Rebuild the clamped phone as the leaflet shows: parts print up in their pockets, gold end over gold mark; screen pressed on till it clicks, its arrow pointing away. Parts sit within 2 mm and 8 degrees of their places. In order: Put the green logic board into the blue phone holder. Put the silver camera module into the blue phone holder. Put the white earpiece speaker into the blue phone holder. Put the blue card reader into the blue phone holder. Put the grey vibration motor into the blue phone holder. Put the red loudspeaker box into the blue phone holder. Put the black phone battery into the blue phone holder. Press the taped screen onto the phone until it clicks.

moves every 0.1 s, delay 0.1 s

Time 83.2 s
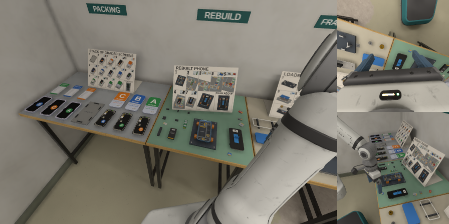C542 R611629344501600500401501485110e554520291

hold
B504500496
B514500486
B526499473
B534499461
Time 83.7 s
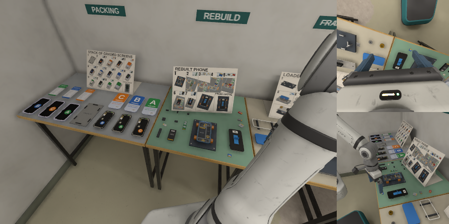C542 R611629345501600500401501485110e554520292

R501501501 B535499455
B531499456
B522498466
B510498479
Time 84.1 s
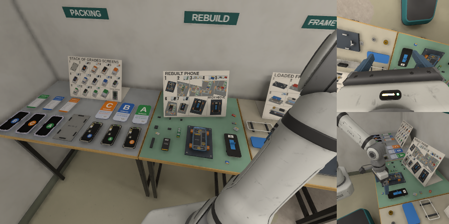C542 R611629344500600500401500485110e554520291

R499499498
hold
hold
hold
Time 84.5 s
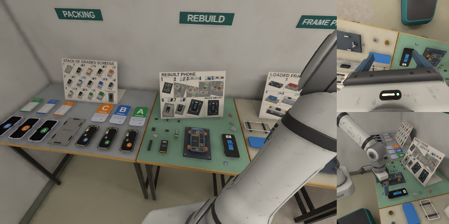C542 R611629344500600500401501485110e554520291

hold
hold
hold
R493503504500503500472 B500500500
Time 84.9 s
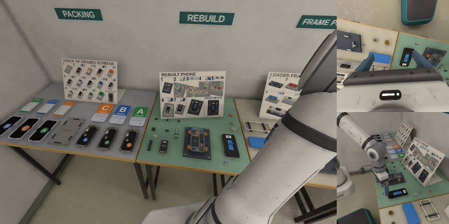C542 R611629344501600500401501485110e554520291

R485506508500508500500
R473512515500514499500
R462516520500520499500
R456519523500523499500
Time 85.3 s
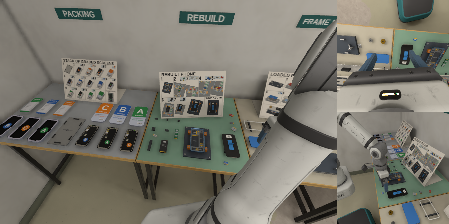C542 R600634350502600500400502504084e551520294

R454520524500524499500
R454521524500524499500
R453521525501524499500
R453521525501524499500
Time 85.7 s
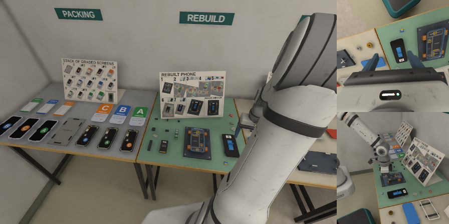C542 R581642360504600499408504538082e547521300

R453520524501524499500
R453521524501524500500
R454521525501524500500
R454521525501524499500
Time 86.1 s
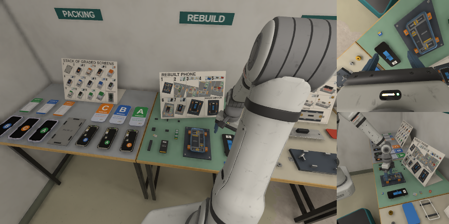C542 R561651370505600499427504568082e542524311

R454521525502524499500
R453520525502524499500
R453520525502525499500
R453521525502525499500
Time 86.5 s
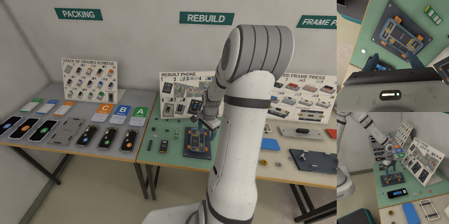C542 R541660380507600499456504590082e534530322

R454521525502524499500
R454521525502524500500
R454521525502524500500
R455521524502523499500
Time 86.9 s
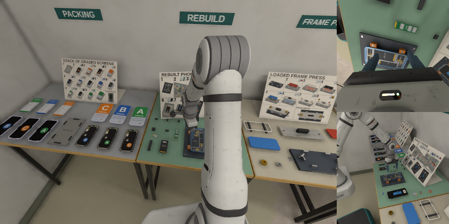C542 R521669390508600499490502599082e524538334

R459520522502521499500
R471518515501515500500
R485515508501509500500
R495508503
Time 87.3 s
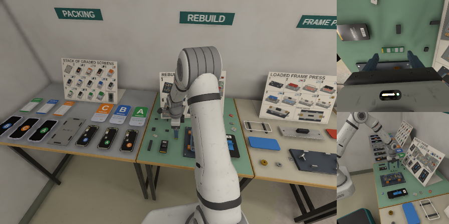C542 R508677397509600498513500599082e516546341

R498502501
hold
hold
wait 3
R500506499
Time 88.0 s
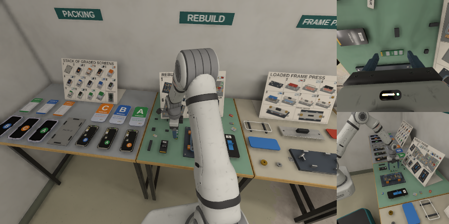C542 R508677397509600499513500599082e516546341

R499512498
R499513498501500499500
R499509499
R500505499500500500500
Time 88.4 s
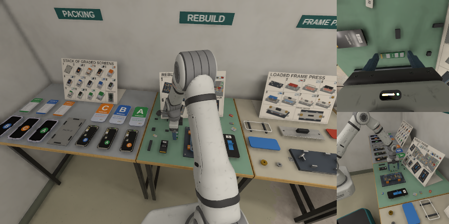C542 R507681396509600500513499599082e515549343

hold
R500500500
hold
hold
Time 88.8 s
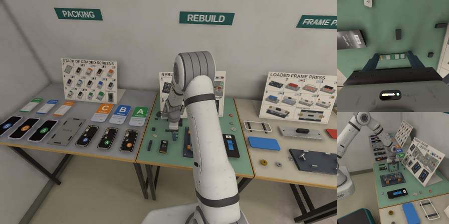C542 R507682396509600499513499599082e515549344

hold
R500499500500500500489
hold
R500500500
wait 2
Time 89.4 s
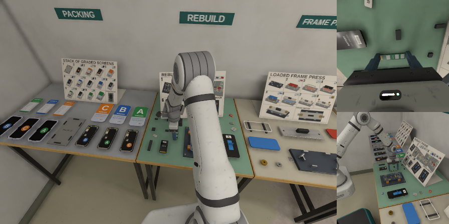C542 R507682396509600499513499599074e515549344

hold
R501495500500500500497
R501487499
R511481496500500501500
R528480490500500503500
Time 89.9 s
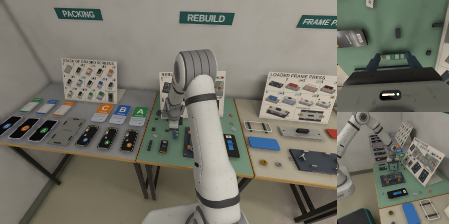C542 R508679396509600499513499599073e515548342

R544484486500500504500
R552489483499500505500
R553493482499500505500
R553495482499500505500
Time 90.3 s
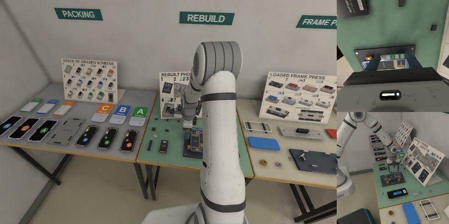C542 R529673389502600499513501599072e530539336

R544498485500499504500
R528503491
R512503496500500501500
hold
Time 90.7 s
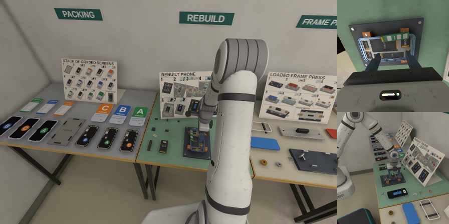C542 R542673385498600499512502599071e538538334

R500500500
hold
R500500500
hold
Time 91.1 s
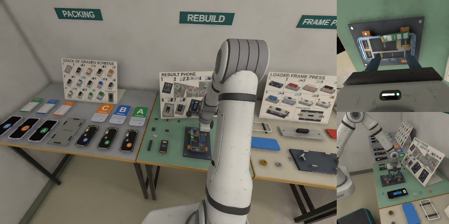C542 R542673385497600498513502599071e539538334

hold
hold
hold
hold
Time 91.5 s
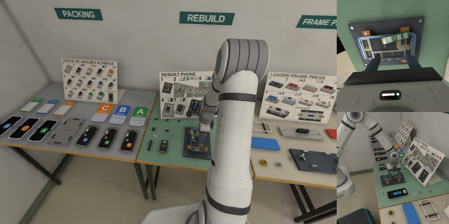C542 R542673385497600498513502599071e539538334

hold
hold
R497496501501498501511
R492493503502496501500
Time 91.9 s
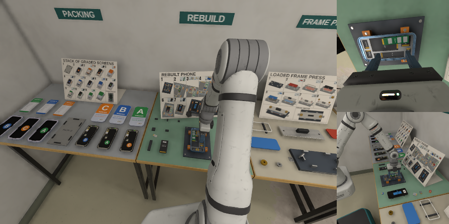C542 R542672385497600499512501599071e539538333

R482491506504493502500
R475491509506490502500
R479496508506491502500
R487501505504494501500
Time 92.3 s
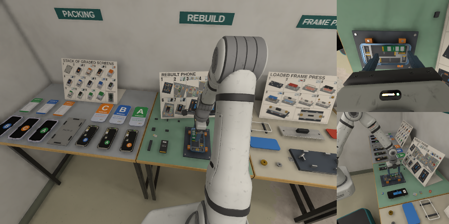C542 R534669388494600505500495600082e535536331

hold
hold
R500500500
hold
R500500500
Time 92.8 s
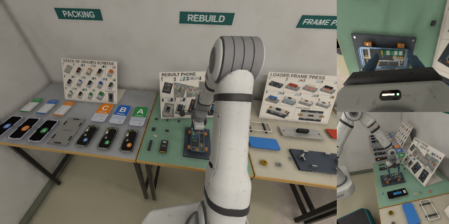C542 R532670389494600507498493600082e534536332

hold
hold
R501502500500502503500
R501505500500505505500
R502510500500507507500
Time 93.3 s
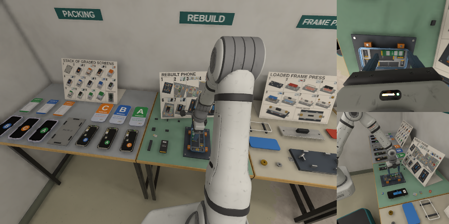C542 R533671389490599507501493600082e535537332

R502514499500508507500
R502512500500505505500
R501508500500502502500
hold
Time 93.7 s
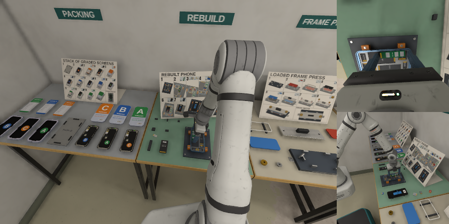C542 R533675389484598508509494599082e538539335

R500501499
hold
hold
R500500500500500500489
hold
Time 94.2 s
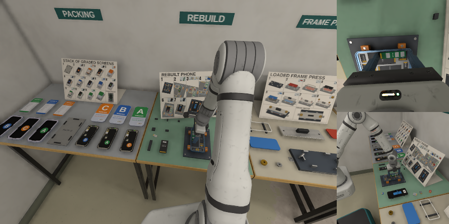C542 R533676389484598508509494599082e538540336

hold
hold
R500499500
R502495499
R507490497499501498500
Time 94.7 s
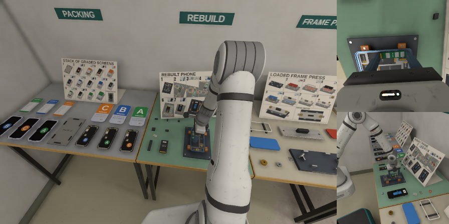C542 R533676389484598508509494599073e538539335

R519489493497502495500
R528492489496503493500
R525498491497502494500
R515502494498501496500
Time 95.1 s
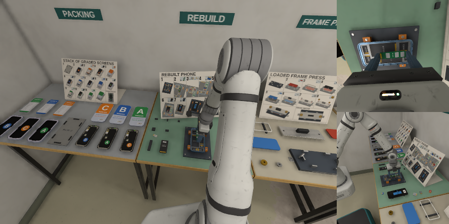C542 R540672386490599505512496599073e540537332

R506503497
R502501499499500499500
hold
hold
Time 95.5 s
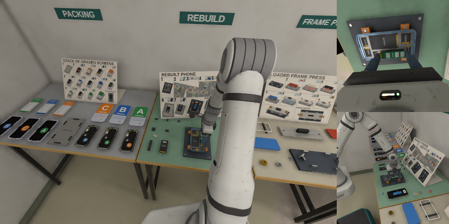C542 R544673385494600503512498599073e541537333

hold
R500500500
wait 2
R500502500500501499500
R500505500501501498500
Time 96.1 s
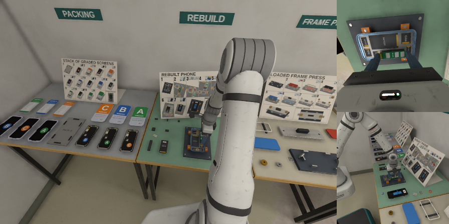C542 R544673385494600503512498599073e541538333

R500506500
R500505500
R500503499
R499502499
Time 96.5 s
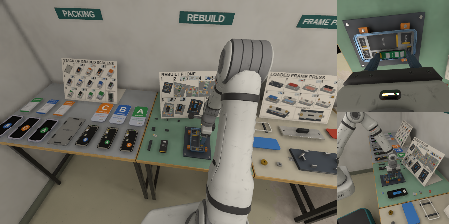C542 R544676385495600504513497599073e541539334

R499502498
R499501498
R499500499
hold
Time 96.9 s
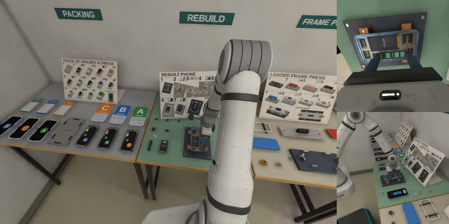C542 R544676384496600504513497599073e540539334

hold
R499500500500500500505
hold
hold
hold
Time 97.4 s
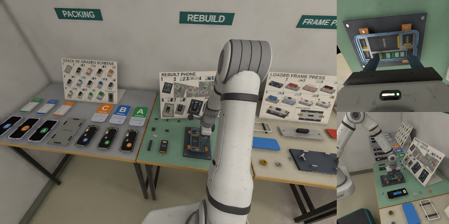C542 R544676384496600504513497599078e540539334

R501498500
R500495500
R500493500
R500493499
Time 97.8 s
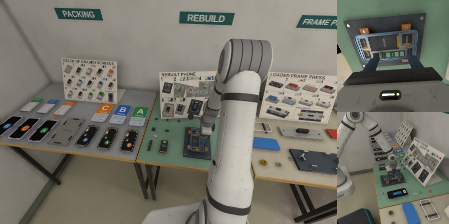C542 R544675384496600504513497599078e540538334

R500494500
R500497500
hold
hold
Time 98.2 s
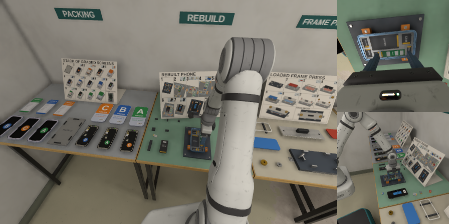C542 R544673384496600504513497599078e540537332

R506498502499497500460
R514497506499494500460
R528498511499487500460
R540500516499481500461
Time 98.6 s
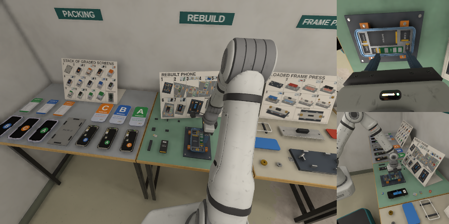C542 R550672387495600502503498600064e543538333

R547502520499478500500
R549503521499477500500
R550502521499476501500
R551501520499476501500
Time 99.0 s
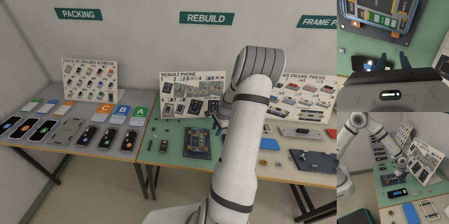C542 R570673396494600499470500595034e555546338

R551502520499476501500
R550503521500476500500
R548503520500477501500
R544504518499479501500
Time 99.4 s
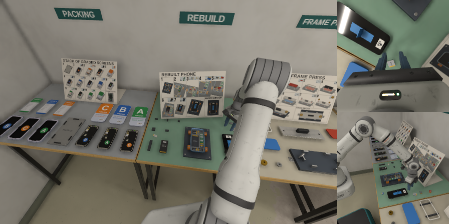C542 R591674405494600495439500579034e566556343

R532507513499485501500
R517509507500492500500
R506506503
R501502501501499499500
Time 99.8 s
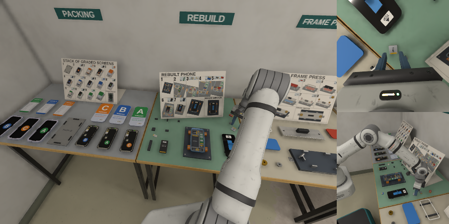C542 R600677409494600493428500569034e571564346

R500500500
R500499500500500500500
hold
R500500500
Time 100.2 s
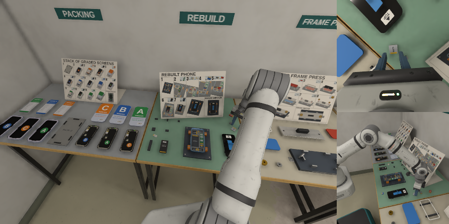C542 R601677409494600494428500569034e571564346

hold
hold
R499506500
R498512501
R498513501
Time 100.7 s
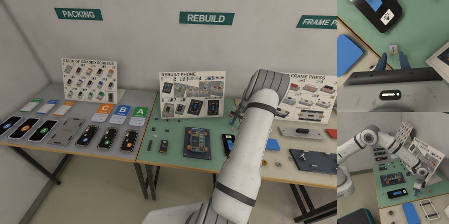C542 R600678409494600494428500569034e571564347

R499509500
R500505500
hold
R500500500
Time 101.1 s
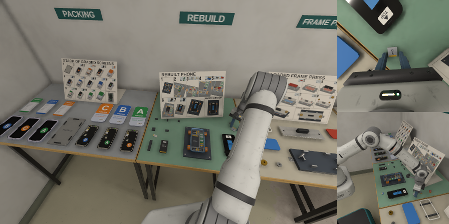C542 R600682409494600494428500569034e571567348

hold
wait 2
R500499500500500500488
hold
hold
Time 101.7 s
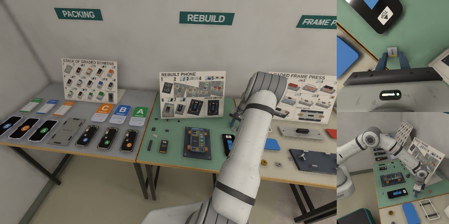C542 R600682409494600494428500569026e571567348

R500500500
R500495500
R499487500
R489481498501505499500
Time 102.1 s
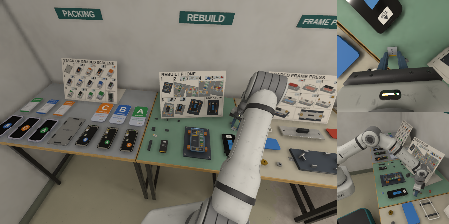C542 R600681409494600494428500569025e571566347

R470480494502513498500
R454483491502519497500
R446490489502523497500
R444495488503524497500
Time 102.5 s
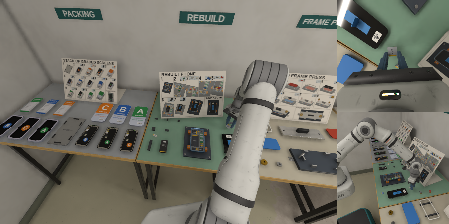C542 R583673406497600498447500585025e560553343

R443496488504524498500
R442495488504525498500
R442496488504525499500
R443497489504525499500
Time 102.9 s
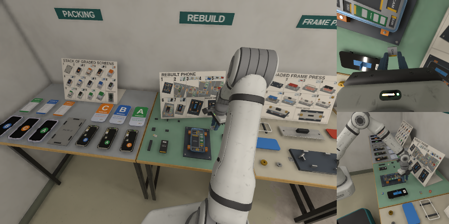C542 R562672401501600504476496597025e550545339

R444497489504524499500
R454499491504520500500
R469503493503513500500
R484505497501507500500
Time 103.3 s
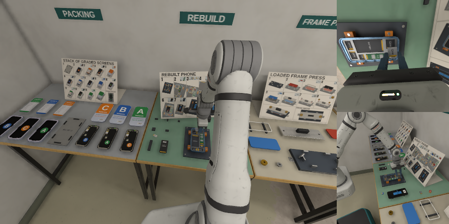C542 R540672396504599510509490599025e535539335

R494503499500503500500
hold
hold
hold
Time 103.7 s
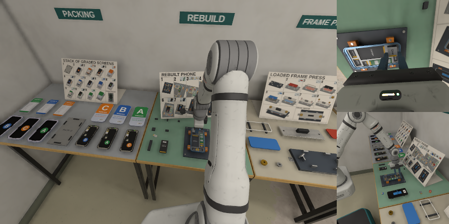C542 R538672396504599510511490599025e534539336

R500500500
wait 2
R501503501501500499500
R501506501501500498500
R501506501
R500505500500500499500
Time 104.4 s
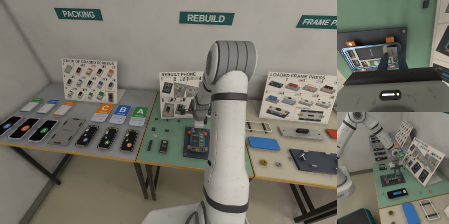C542 R538674396506599511511489599025e534540337

hold
R499502499
R499502499
R499501499
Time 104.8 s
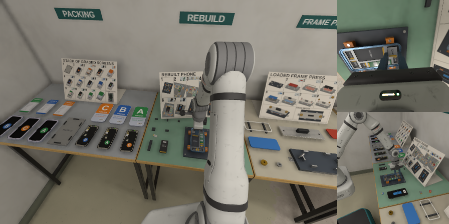C542 R538675396506599511511489599025e533541338

R499500499
hold
hold
R500500500500500500510
